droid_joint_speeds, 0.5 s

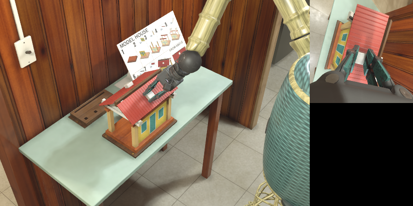R joints 139 23 33 132 51 38 45, 669 -65 250, 61 15 -78, 79 -23 57, 23. Torso joints 666. Camera 168 1061 1302, 30 -68 -67, -92 -40 0

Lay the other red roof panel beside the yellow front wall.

[-0.03, 0.01, 0.00, -0.01, -0.04, 0.01, 0.01, 1.00, 0.000]
